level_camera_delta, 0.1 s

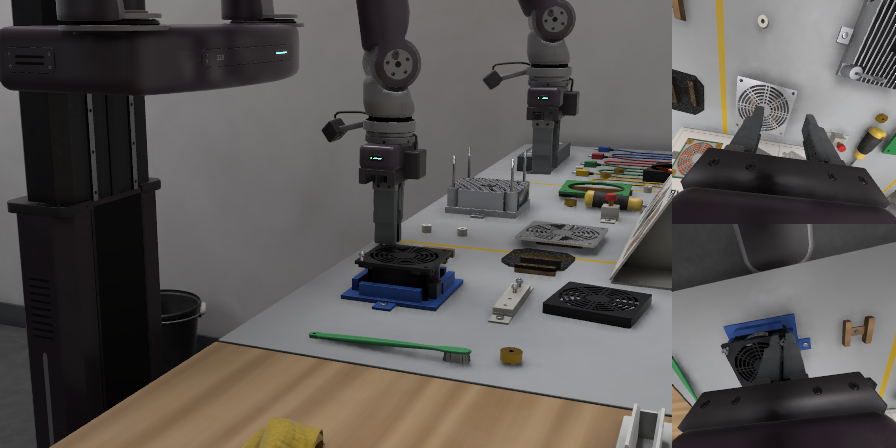R 69 279 1123, -1 100 0, 40 0 92, 8. L 333 226 1371, 1 100 0, 38 0 92, 55. Base. Camera 1163, 0 23 97, 100 0 0

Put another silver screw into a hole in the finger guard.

R500499500500500500492 L500500500 B500500500
